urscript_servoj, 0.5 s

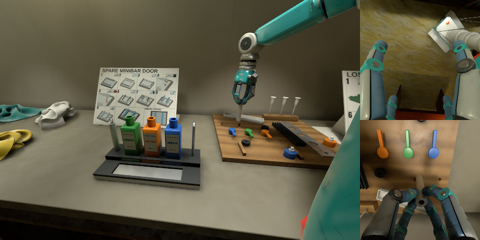R joints 56 99 -80 78 109 -67 -4, 362 -664 943, 0 0 -100, 99 -13 0, 12, tips 0 -11 123, 14 0 123, 0 14 124, -12 0 123. L joints 89 78 -44 114 -60 115 -25, 347 299 1224, 0 0 -100, 0 -100 0, 126, tips 0 73 123, 73 0 123, 0 -73 123, -73 0 123. Torso joints 476. Base. Head -46 23. Camera 141 -66 1106, 64 -66 -39, -72 -70 0
servoj([0.9770, 1.7358, -1.3936, 1.3656, 1.9079, -1.1751, -0.0775]) # right
rq_move(230) # right
set_thumb([0.000, -0.011, 0.123]) # right
set_index([0.014, 0.000, 0.123]) # right
set_middle([0.000, 0.014, 0.124]) # right
set_ring([-0.012, 0.000, 0.123]) # right
servoj([1.5509, 1.3557, -0.7708, 1.9826, -1.0556, 2.0042, -0.4294]) # left
rq_move(0) # left
set_thumb([0.000, 0.073, 0.123]) # left
set_index([0.073, 0.000, 0.123]) # left
set_middle([0.000, -0.073, 0.123]) # left
set_ring([-0.073, 0.000, 0.123]) # left
set_torso([0.476])
set_base([0.000, 0.000, 0.0000])
set_head([-0.7968, 0.4038])

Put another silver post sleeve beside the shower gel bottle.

servoj([1.0688, 1.8096, -1.2941, 1.8019, 1.7873, -1.2616, 0.3528]) # right
rq_move(255) # right
set_thumb([0.000, -0.001, 0.118]) # right
set_index([-0.003, 0.001, 0.113]) # right
set_middle([0.000, -0.005, 0.113]) # right
set_ring([0.005, 0.001, 0.114]) # right
set_base([0.000, 0.000, 0.0002])
set_head([-0.7938, 0.4031])
